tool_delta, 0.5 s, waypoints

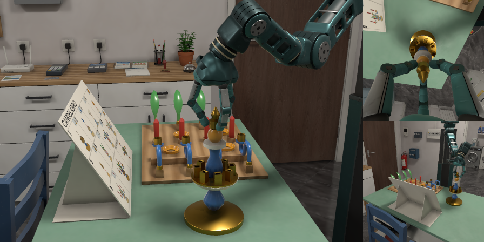R 76 313 909, 1 100 0, 98 -1 -21, 31, tips 0 -24 152, 20 12 152, -21 12 152. Base. Camera 571, 0 32 95, 100 1 0

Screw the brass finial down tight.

R501498500501500420502t500499501i501501500m500500500 B500500500
